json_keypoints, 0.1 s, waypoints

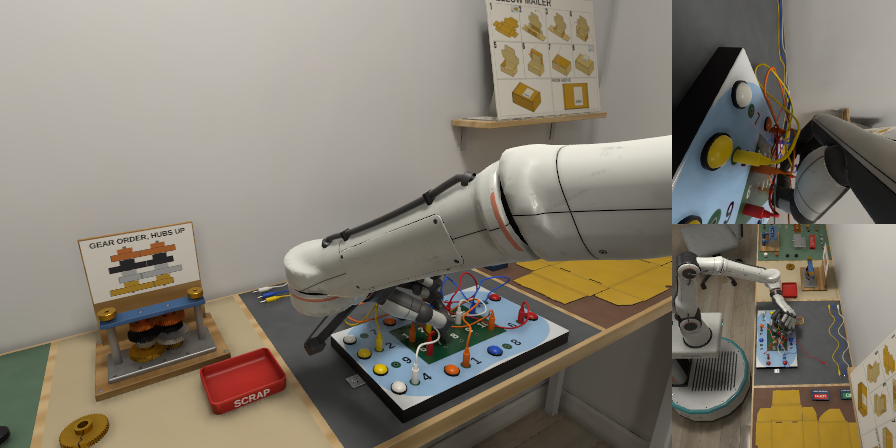R 538 -136 53, -36 -76 -54, 87 -49 10, 0, tips 24 53 155, 26 77 157, 9 62 94, -14 60 84, -30 58 76. Base. Camera 90 313 419, 84 -44 -31, -48 -88 -3
{"arm": {"points": [581.8, -45.8, 118.8, 529.5, -131.6, 52.5, 546.9, -141.4, 54.5], "thumb": [24.2, 52.6, 154.8], "index": [26.1, 76.7, 157.2], "middle": [9.0, 62.3, 94.1], "ring": [-14.0, 59.5, 83.9], "little": [-30.5, 57.9, 76.1]}, "base": [0.0, 0.0, 0.000]}

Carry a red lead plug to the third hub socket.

{"arm": {"points": [582.1, -46.6, 118.8, 529.6, -131.8, 51.8, 546.9, -141.7, 53.8], "thumb": [25.0, 54.7, 153.4], "index": [26.7, 73.3, 155.2], "middle": [8.8, 62.9, 93.9], "ring": [-14.5, 59.5, 83.8], "little": [-30.0, 57.6, 76.0]}, "base": [0.5, 0.2, 0.001]}
